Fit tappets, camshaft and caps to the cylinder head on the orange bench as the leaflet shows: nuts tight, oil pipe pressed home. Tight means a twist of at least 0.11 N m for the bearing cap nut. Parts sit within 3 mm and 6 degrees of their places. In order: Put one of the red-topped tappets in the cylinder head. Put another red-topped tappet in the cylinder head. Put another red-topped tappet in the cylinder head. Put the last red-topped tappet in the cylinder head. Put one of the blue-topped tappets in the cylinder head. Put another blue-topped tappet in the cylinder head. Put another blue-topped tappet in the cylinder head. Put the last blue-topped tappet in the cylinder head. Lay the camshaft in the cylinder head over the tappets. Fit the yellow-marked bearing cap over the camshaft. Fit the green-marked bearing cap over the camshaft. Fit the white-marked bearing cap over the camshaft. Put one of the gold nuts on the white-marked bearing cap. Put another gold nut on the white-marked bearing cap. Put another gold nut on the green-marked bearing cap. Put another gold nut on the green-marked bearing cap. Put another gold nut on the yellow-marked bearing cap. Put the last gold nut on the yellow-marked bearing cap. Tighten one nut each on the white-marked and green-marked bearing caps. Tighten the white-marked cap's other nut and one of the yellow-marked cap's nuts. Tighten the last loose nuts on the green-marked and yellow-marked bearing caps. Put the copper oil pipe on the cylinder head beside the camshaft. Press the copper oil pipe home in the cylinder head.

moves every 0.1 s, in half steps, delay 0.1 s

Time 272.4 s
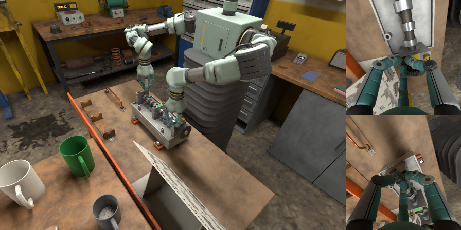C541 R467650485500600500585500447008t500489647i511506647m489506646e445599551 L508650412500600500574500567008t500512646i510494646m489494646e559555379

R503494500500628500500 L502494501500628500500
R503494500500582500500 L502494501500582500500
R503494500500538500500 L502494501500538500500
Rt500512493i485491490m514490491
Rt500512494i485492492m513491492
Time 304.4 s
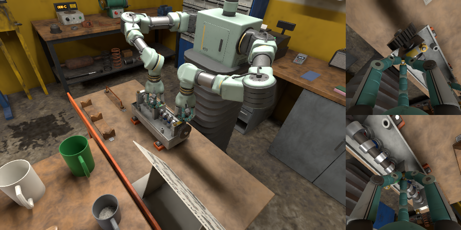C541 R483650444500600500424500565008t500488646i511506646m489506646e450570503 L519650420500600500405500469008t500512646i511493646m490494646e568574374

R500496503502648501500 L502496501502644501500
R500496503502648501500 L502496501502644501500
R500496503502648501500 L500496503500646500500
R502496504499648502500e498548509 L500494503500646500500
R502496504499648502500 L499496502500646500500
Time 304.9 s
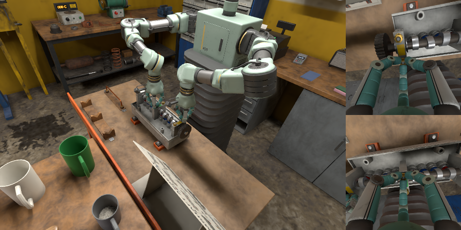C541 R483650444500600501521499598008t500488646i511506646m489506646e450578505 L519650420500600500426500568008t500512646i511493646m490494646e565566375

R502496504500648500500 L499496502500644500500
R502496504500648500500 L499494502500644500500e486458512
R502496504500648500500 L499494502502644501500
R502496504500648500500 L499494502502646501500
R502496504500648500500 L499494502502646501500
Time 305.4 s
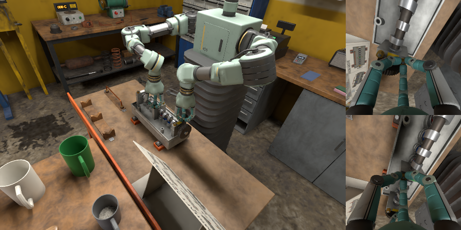C541 R483650444500600500596500528008t500488646i511506646m489506646e450588506 L519650420501600501522499598008t500512646i510493646m490494646e563558377

R502496504501648498500 L499494502499646502500
R502494504500648500500 L497494503499644502500
R502494504500648500500 L497494503499646502500
R503494503502642501500 L499494504500640500500
R503496503500604500500 L499494504500604500500
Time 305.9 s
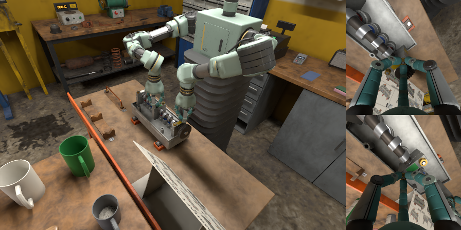C541 R483650444500600500570500429008t500488646i511506646m489506646e452597507 L519650420500600500596500529008t500512646i511493646m490494646e560551380

R502496501500558500500 L499494504500558500500
hold
Lt500484491m520509487
hold
hold
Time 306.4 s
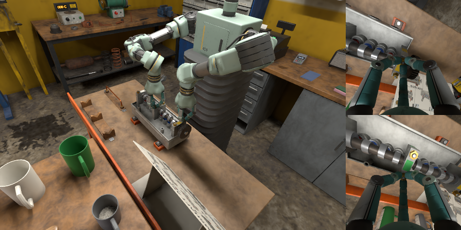C541 R483650444500600500550500413008t500488646i511506646m489506646e453599507 L519650420500600500600500504008t500512646i511493646m490494646e559549381

R502494504500498500500t500509495i490494494m511493493 L499494504500496500500t500491496i490506494m511505494
R502494504500494500500t500501500i499499500m501499500 L499494504500494500500t500499500i499501500m501501500
R502494504500484500500t500499500i501501500m499501500 L499494504500484500500t500501500i501499500m499500500
R500496503500468500500t500498500i502501500m498501500 L499496504499468502500t500502500i502499500m498499500
R500496503500432500500t500497499i503502499m498502499 L500496503499430502500t500503499i503498499m497498499e506510492
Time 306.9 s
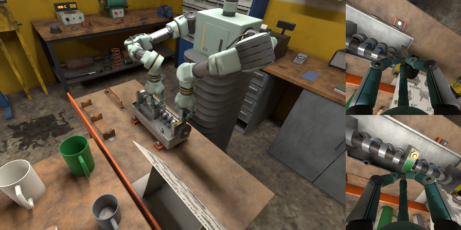C541 R483649444500600500557500418013t500486647i512507647m487507647e452598507 L518649420500600500599500512012t500515647i512492646m488493647e559550381

R500498503500396500500t500494499i505503499m496503499 L503498503500394500500t500504499i504498500m496497499
R502496501500368500500t500495500i504502500 L503498503500368500500t500504499m496497500
R502498501500358500500 L502500501500358500500t500503500i503499501
R502498501500354500500 L502498501500354500500
R500498503498354499500e494462498 L502498501500352500500
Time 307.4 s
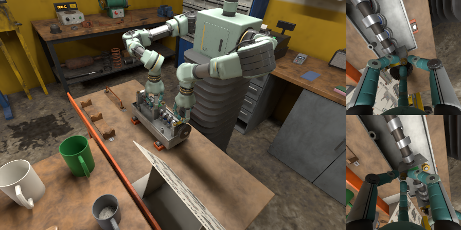C541 R483650444500600501600500492023t500480647i517509646m483510646e451589506 L519649420500600500554500584022t500520646i516490646m484490646e562555378

R502496504498354499500 L502498504499354502500
R502496504500354500500 L502498504497354500500m499500500
R502498504500354500500 L502498504497354500500
R502498501500354500500 L502498501500354500500
R502498501500354500500 L502498501500354500500
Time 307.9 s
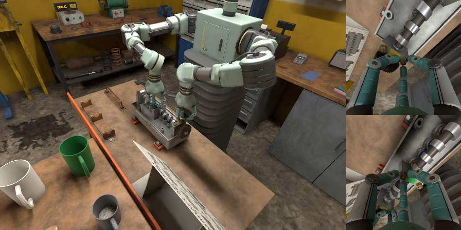C541 R483650444500600500555500583023t500480647i517509646m483510646e450581505 L519649420500600500452500588023t500520646i517490647m483490646e565563375

R502496501500354500500 L502498501500354500500e512536492
R502496501500354500500 L502498504500352500500
R500496503498354499500 L502498504499352502500
R500496503498354499500 L502496504497354500500
R502498504500354500500 L500496503498354499500
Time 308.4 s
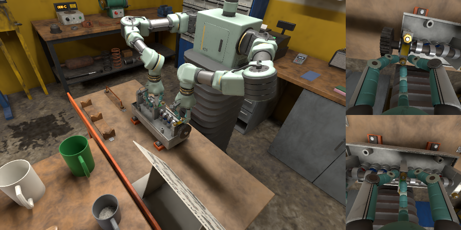C541 R483649444500600500454500589023t500480647i517509646m483510646e450572504 L519649420500600500400500500023t500520646i517490647m483490646e567571374

R503498503500354500500 L500498503500354500500
R502498501500352500500 L502498501500354500500
R500498503500352500500 L502498501500354500500
R500496503500354500500 L502498501498354499500
R500496503500354500500 L500498503498354499500
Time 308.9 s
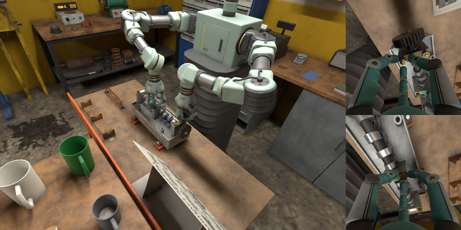C541 R483650444500600500400500503023t500480647i517509646m483510646e451565502 L519649420500600501451500413023t500520646i517490647m483490646e570581373

R502496501500354500500 L502498504498354499500
R500498503498354499500 L502498504500354500500e503538505
R500498503500362500500 L502498504499360502500
R500498503500400500500 L500498503499400502500
R502498501500446500500 L500498503500446500500
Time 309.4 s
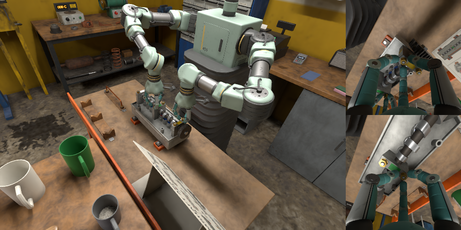C541 R483649444500600500444500417023t500480647i517509646m483510646e453559500 L519649420499600500547500412023t500520646i517490647m483490646e571589374

hold
hold
hold
R502498504500498500500t500504500i497499501m502498501 L502498501498498499500t500496500i497502500m503502500
R502498504500496500500t500505500i497498501m503498501 L503498503498496499500t500495500i496502500m504502500
Rt500505500i496498500m504498500 Li496503500
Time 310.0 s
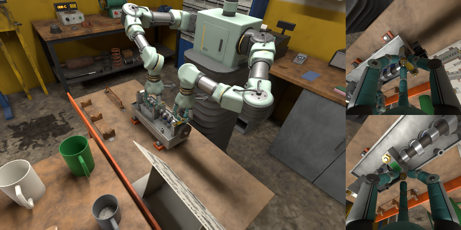C541 R483650444500600500451500413021t500482647i516509647m484509647e453559500 L519649420500600500555500416020t500518646i516491647m484491646e571589374

R502498504500500500500t500505500i495497500m505497500 L500498503500500500500t500495500i496503500m504502500
Rt500505500i495497500m505497500 L500498503500504500500t500495500i496503500m504502500
R502498501500504500500t500505500i495497500m505497500 Lt500498500i495502500m504502500
Rt500503498i495497497m505497497 L500498503499504502500t500501499i499500499m502501500
R500498503500512500500t500509495i487493492m512493492 L500498503500512500500t500493497i491505495m507504496
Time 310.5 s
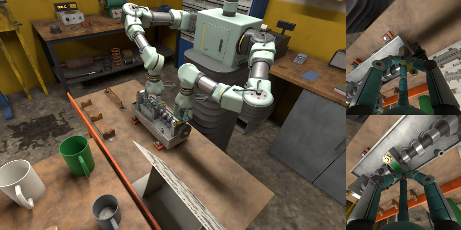C541 R483649444500600500451500413011t500487648i512507648m488507648e453559500 L519649420500600500554500416011t500514647i512493648m488493647e571589374

R500498503500550500500t500515491i481489487m519489487e496520502 L500498503500550500500t500487494i485509490m514508491
R500498503500596500500t500516491i480489486m520489486 L502498501500596500500t500482491i480512486m519511486
R500496503500632500500m519489487 L500496503502632501500t500488494i486509491m513508492
R500496503499646502500 L500496503502646501500
R500496503499650502500 L500496503502648501500t500487493i484510490m514509491
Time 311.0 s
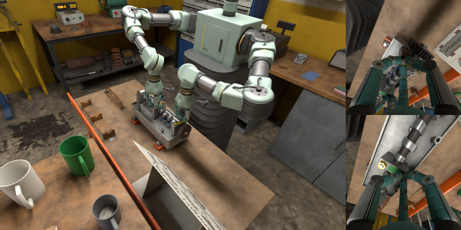C541 R483650444501600500413501451008t500488646i511506646m489506646e452564501 L519650420500600500503500400008t500512646i511494646m489494646e570584373

R500496503499650502500 L500496503500648500500t500486492i482511488m517510489
R500496503500650500500 L500496503500650500500t500484492i481512487m519511488
R500496503500650500500 L500496503500650500500
R500496503500650500500 L500496503500650500500
R502496504500650500500 L500496503502650501500
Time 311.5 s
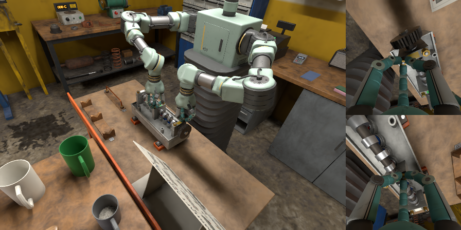C541 R483650444500600500416500554008t500488646i511506646m489506646e451570503 L519650420500600500413500451008t500512646i510494646m489493646e568574373

R502496504500650500500 L500496503500650500500
R502496504500650500500 L500496503500650500500
R502496504502650501500 L500496503500650500500
R502496504502648501500 L500496503500648500500e484456510
R502496504500648500500e499546507 L500496503502648501500
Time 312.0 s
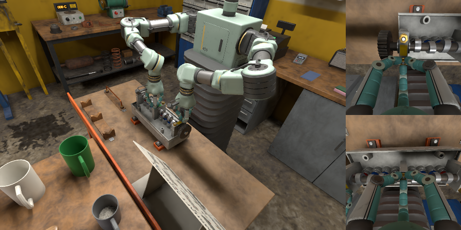C541 R483650444500600500509500600008t500488646i511506646m489506646e450577504 L519650420500600500416500555008t500511646i510494646m489493646e566566375

R502496504500650500500 L502496501502650501500
R502496504500650500500 L502496501500650500500
R502496504500650500500 L502496501500650500500
R502496504500650500500 L500496503500650500500
R502496504500650500500 L500496503500650500500
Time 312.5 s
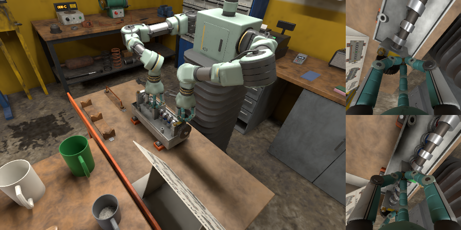C541 R483650444500600500592500538008t500488646i511506646m489506646e450587506 L519650420500600500509500600008t500512647i510494646m489494646e563558377

R503494503502650501500 L500496503500650500500
R503494503502648501500 L500496503500650500500t500484491i482513488m520511487
R503494503500648500500m518488487e513552500 L500494503500650500500
R503496503500640500500 L502494501500642500500
R503496503500602500500 L500496503500600500500
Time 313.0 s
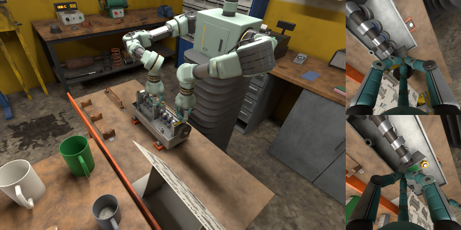C541 R483650444500600500577500436008t500488646i511506646m489506646e452597507 L519650420500600500593500538008t500512647i510494647m489494646e560551380

L500496503500554500500
R500494503500518500500
Rt500513493i484491490m516490490
hold
hold
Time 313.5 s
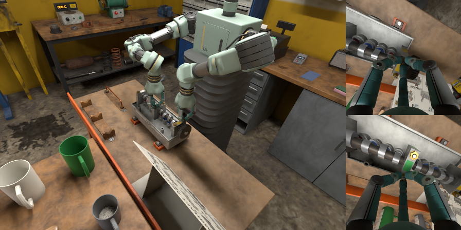C541 R483650444501600501551500414008t500488646i511506646m489506646e453599507 L519650420500600500600500505008t500512647i511495647m490494646e559549381

hold
hold
R502492501
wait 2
R500492503499498502500t500507496i491495495m508495495 L500494503500498500500t500492496i490506494m510506494
R500492503499494502500t500501500i499500500m501500500 L500494503500494500500t500499500i499500500m501500500
R500492503500486500500t500499500i501501500m499501500 L500494503499486502500t500501500i501499500m499499500
R502494504500470500500t500497500i502501500m498501500 L502496501499470502500t500502500i502499500m498499500
R502496504500432500500t500497499i503501499m497502499 L502496501500434500500t500503499i503498499m497498499e504510495
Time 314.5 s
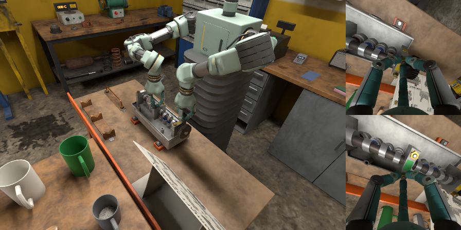C541 R483649444500600500555500417012t500486647i512507647m488507647e452598507 L518649420500600500600500510012t500515648i512494647m488493647e560550381

R500498503500394500500t500494500i505503500m495503500 L503498503500398500500t500505499i505497500m495497500
R502498501500368500500i504502500 L503498503500374500500
R502498501500358500500 L503498503500364500500i503498500
R503498503500354500500m499501500 L503498503500362500500
R503496503500354500500 L502496501500360500500m499500500
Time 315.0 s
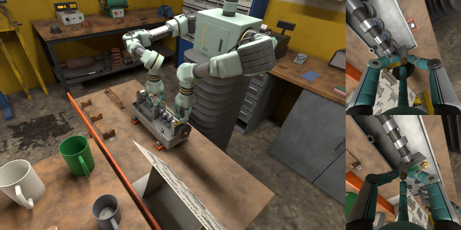C541 R483649444500600500598500482023t500480647i517509647m483510647e450589506 L519649420500600500565500576023t500520647i517491647m484490647e562554378

R500496503500354500500 L502498504498360499500i500499500
R500496503498354499500 L500496503498360499500
R500496503498354499500 L502498504498360499500t500499500
R500496503500354500500 L502496501499360502500
R500496503500354500500 L502498501499360502500
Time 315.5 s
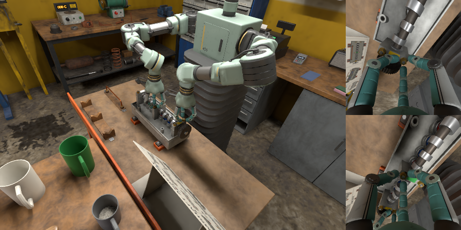C541 R483649444500600500563500577024t500480647i517510647m483510647e450579505 L519649420501600500469500595023t500520647i517490647m483490647e564562376

R502496501500354500500 L502498501499360502500
R502496501500354500500e503470493 L503498503500360500500e507532495
R503498503500354500500 L502496504500360500500
R502498504500354500500 L502496504500360500500
R502498504500354500500 L500496503498360499500
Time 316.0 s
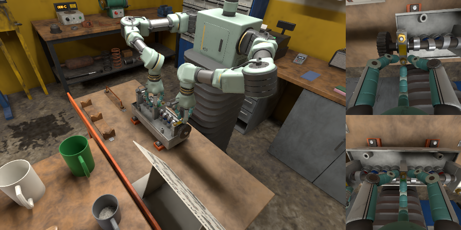C541 R483649444500600500463500593024t500480647i517509647m483510647e450572504 L519649420500600501403500523023t500519647i517490647m483490647e567569374

R500496503500354500500 L500498503498360499500
R502496501498352499500 L500498503498362499500
R502496501498352499500 L500498503499362502500
R502496501500354500500 L502496501499368502500
R500496503500354500500 L503496503500404500500
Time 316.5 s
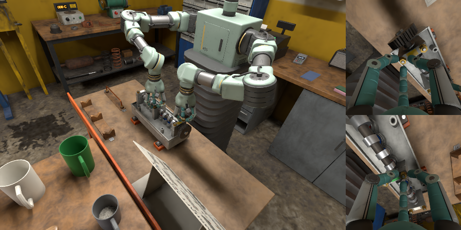C541 R483649444500600500401500512024t500480647i517509647m483510647e451565502 L518649420500600500428500430023t500519647i517490647m483490647e569578373

R500496503500354500500
R500498503500354500500
R500498503500362500500 L500498503
R500498503500400500500
hold
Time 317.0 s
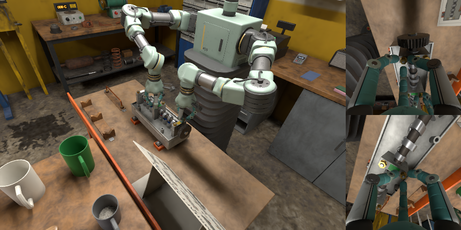C541 R483649444500600500439500421024t500480647i517509647m483510647e453559500 L519649420500600501454500411023t500519647i517490647m483490647e570580373

R502498504500482500500
hold
hold
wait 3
R503500503
hold
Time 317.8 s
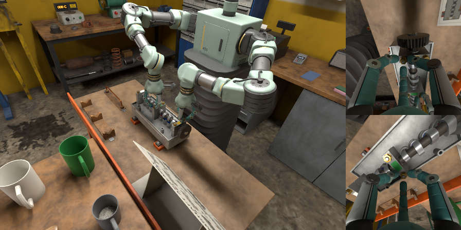C541 R483649444500600500451500413024t500480647i517509647m483510647e453559500 L519649420500600501454500411023t500519647i517490647m483490647e570580373

hold
hold
R500498503500496500500t500505500i496498500m504498500 L500498503500496500500t500496500i496502500m503502500
R502498501i495497500 L500498503500494500500t500495500i496503500m504502500
Rt500506500i495497500m504497500 L500498503500496500500t500495500i496503500m504502500
R502498501500500500500t500506500i495497500m504497500 L500498503499500502500t500495500i495503500m504503500
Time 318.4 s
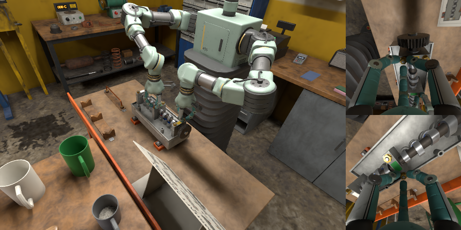C541 R483649444500600500453500412015t500485647i513507647m486508647e453559500 L519649420500600501456501410015t500515647i514492647m486492647e570580373

R500498503500502500500t500506500i495497500m504497500 L502498504499504502500t500495500i495502500m504503500
R500498503500504500500t500501500i494497500m505498500 Lt500497500i499500500m504503500
Rt500506496i492496495m507496496 L500498503500504500500t500500499m505502500
R500500503500504500500t500517490i480489485m519489486 L500500503500504500500t500493496i491505495m507504496
R502500504500508500500t500526484i470483474m529483476 L500500503498508499500t500482490i478513486m519510486
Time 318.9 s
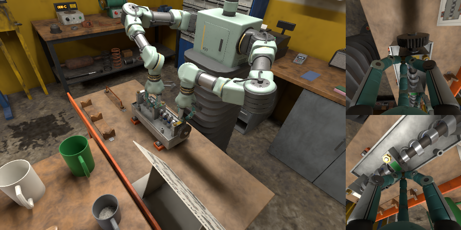C541 R483649444500600500451500413002t500491645i508504646m491505645e453559500 L519649420499600500454500411009t500513647i512493647m490494647e570580373

R502502504500520500500t500521487i474485478m525486480 L502498501498520499500t500479488i474515481m523513481
R502502504500560500500m525486480 L502498501500558500500t500483491i478513485m519511486
R502504504500604500500t500520487i474485478m526485479 L502502501501598498500
R502504504500638500500t500520486i473484476m527485477 L502502501500628500500i480512486m518510487
R502504504500650500500 L502502501500642500500t500486492i479512485m519511486
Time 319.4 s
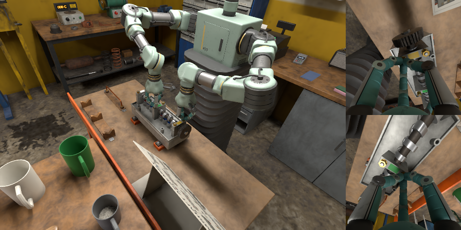C541 R483649444500600500416500446000t500493644i507504645m492505645e453561501 L519648420500600500419500441000t500507644i508495645m493496645e568576373

R502504504500654500500t500522485i471483474m528484475e491542508 L502502501500646500500t500485491i478513484m520511485
R503504505500654500500 L500502500500646500500i477513483m521512484
R503504505500656500500 L499502502500646500500t500484490i476514482m522513483e487460507
R503504505500656500500 L499502502500646500500t500483489i475514481m523513482
R503504505501656498500 L499502502500646500500i474515480m524514481
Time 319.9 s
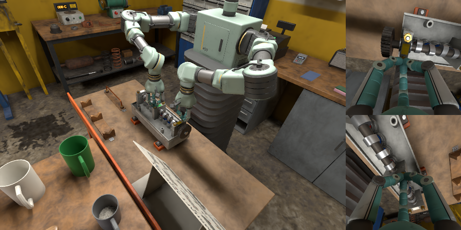C541 R483649444499600500414499552000t500493644i507504645m492505645e451568503 L519649420500600500409500541000t500506644i508495645m493496645e566567374

R505504504500654497500 L499502502500646500500t500482488i474516479m525514480
R505504504500654500500 L499502502502646501500t500481488i473516478m525515479
R505504504500654500500 L499502502502648501500t500480487i472516477m526515478e487462510
R503504503500654500500 L499502502502648501500t500480486i471517475m527516477
R503504503500654500500 L499502502500648500500t500479485i471517474m528516475
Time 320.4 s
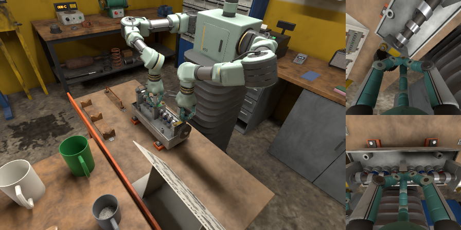C541 R483649444499600500508500600000t500493644i507504645m492505645e450576504 L519649420500600500491500600000t500506644i508495645m493496645e564558376

R503504503500654500500 L499502502500646500500
R503504503500656500500 L499502502500646500500
R503504503498656499500 L499502502501646498500
R502504501498656499500 L499502502500642500500
R502504501500654500500e507558503 L500502503500622500500
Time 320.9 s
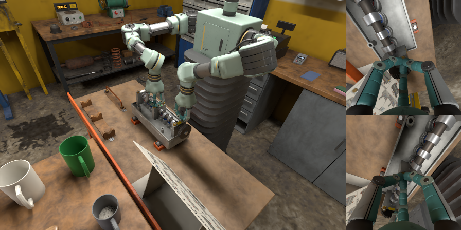C541 R483649444500600500593500536000t500493644i507504645m492505645e450585506 L519649420500600500582500558000t500506644i508495645m493496645e561552379

R502504501500650500500 L500502503500594500500
R502504501500626500500 L500502503500556500500
R502504501500596500500
R502504501500558500500 L500502503500510500500
hold
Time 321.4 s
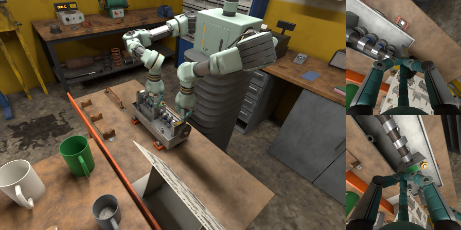C541 R483649444500600500589500455000t500493644i507504645m492505645e451593506 L519649420500600500598500520000t500506644i508495645m492496645e560549381

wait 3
Rt500519487i474485478m525486479 Lt500481487i473516477m526514478
Rt500507495i487493490m513493491 Lt500493494i486508489m513507490
Rt500492500i504502499m497502499 Lt500508501i503499499m497498500
Rt500487503i510506502m491505502 Lt500513502i509495501m490494502
R500502503t500486504i512508503m489507503 Lt500515503i511493502m489492503
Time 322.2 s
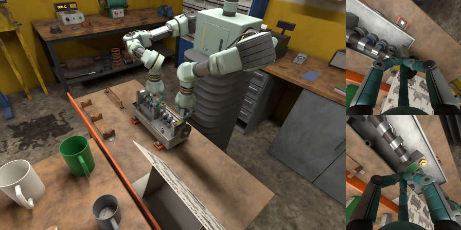C541 R483649444500600500587500451006t500489643i510505644m490506644e451593506 L518649420500600500598500519006t500511644i510495644m490495644e560549381

Rt500487504i510507503 Lt500514503i508495502
Rt500496501i504502501m497502501 Lt500504501m497498501
Rt500501500i501500500 Lt500499500
Ri499499500 Lt500497500
Rt500502499
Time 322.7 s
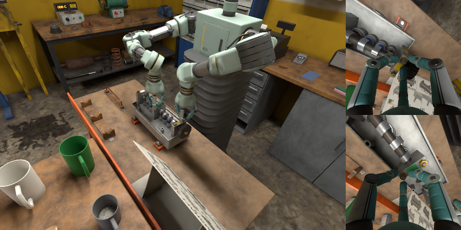C541 R483650444500600500587500451025t500480647i518510647m482510647e451594506 L519649420500600500598500518025t500521647i518490646m482490647e560549381

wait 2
R496478505500498500500t500497500i502502500m498501500 L502478501500498500500
R489458514500494500500 L505458497500494500500
R464444535500482500500 L522440476500476500500e555472483
R439448564500470500500 L543440450500456500500e588486468
R413460586500458500500 L564454420500430500500e623510452
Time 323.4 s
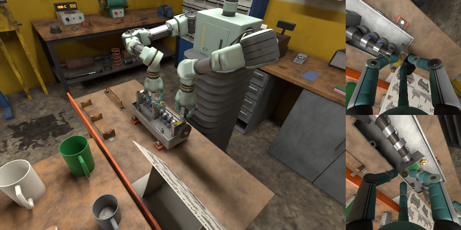C541 R479644447500600500590500456029t500477647i519512647m481511647e448588512 L520643418500600500597500525024t500520647i518490646m482490647e567545378

R398472598500452500500 L577470401500414500500e644532449
R392484603500448500500 L586486390500404500500e650540457
R389490606500446500500 L587492388498402499500e647550467
R389494606500446500500 L582502394498408499500e632548480
R388494608500446500500 L572512407498418499500
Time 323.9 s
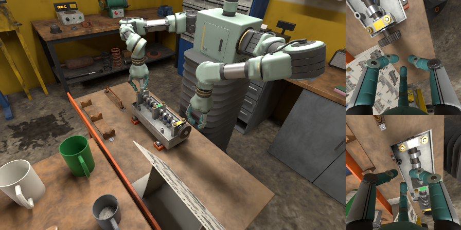C541 R458639467500600500600500490030t500477647i520512647m480511647e441580539 L536638396500600500563500578024t500520647i518490646m482490647e599553370

R388496608500446500500 L553528435498442499500
R388496608500446500500 L530538463498466499500e529538495
R388500608500446500500 L514530486498486499500e509530495
R388506605502446501500
R390520604502446501500 L502502501
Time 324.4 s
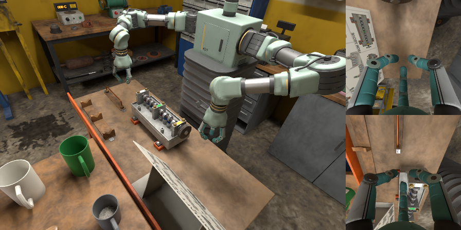C541 R434639489501600500596499529030t500477647i520512647m480511647e443575561 L545644385500600500533500594024t500520647i518490646m482490647e609560369

R397540599502448501500
R410568589499454502500
R426592574499462502500
R449608551499474502500
R468610533502484501500
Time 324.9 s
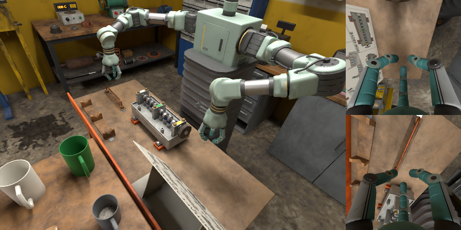C541 R414651508501600500581500559030t500477647i520512647m480511647e445580570 L545644385500600500533500594024t500520647i518490646m482490647e609560369

R486592514
R498568506
R502538501499498502500
hold
hold
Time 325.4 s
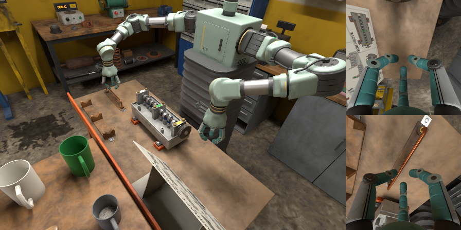C541 R410668511500600501577499563030t500477647i520512647m480511647e445586568 L545644385500600500533500594024t500520647i518490646m482490647e609560369

hold
hold
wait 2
R501496498 L503498500
R503496497
L503498500
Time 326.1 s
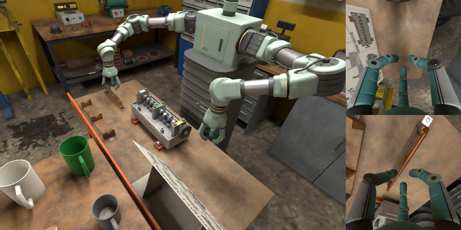C541 R410668511500600500577500563030t500477647i520512647m480511647e445586568 L545644385500600500533500594024t500520647i518490646m482490647e609560369

hold
hold
R502512501500502500500
R503530503500504500500
R503544503
R504546501
